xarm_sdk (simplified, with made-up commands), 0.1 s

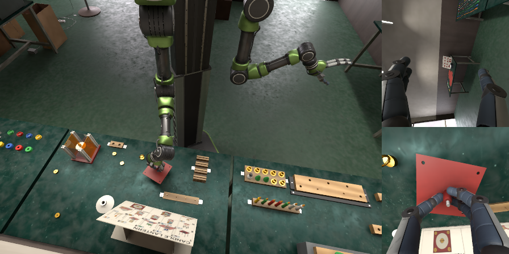R 314 -380 88, 0 0 -100, 59 81 0, 6, tips 0 -11 145, 12 11 146, -12 13 146. L 339 664 512, 49 86 -14, -8 -12 -99, 126, tips 0 75 145, 12 -74 147, -12 -74 147. Base. Camera 818 -401 1176, -53 24 -81, 38 92 3
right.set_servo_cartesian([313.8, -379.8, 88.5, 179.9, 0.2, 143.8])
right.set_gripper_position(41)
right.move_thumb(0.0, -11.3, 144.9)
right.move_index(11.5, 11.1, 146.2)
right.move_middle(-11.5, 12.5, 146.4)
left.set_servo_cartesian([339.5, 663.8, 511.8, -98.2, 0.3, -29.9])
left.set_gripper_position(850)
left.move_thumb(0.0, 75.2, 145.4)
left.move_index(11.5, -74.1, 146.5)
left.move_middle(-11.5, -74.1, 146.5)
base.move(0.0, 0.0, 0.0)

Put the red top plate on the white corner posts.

right.set_servo_cartesian([314.1, -379.1, 89.2, 179.9, 0.2, 143.8])
right.set_gripper_position(0)
right.move_thumb(0.0, -5.8, 142.3)
right.move_index(11.5, 7.4, 144.7)
right.move_middle(-11.5, 7.4, 144.6)
left.set_servo_cartesian([339.5, 664.9, 511.2, -98.2, 0.2, -29.9])
base.move(-0.5, -2.1, 0.0)
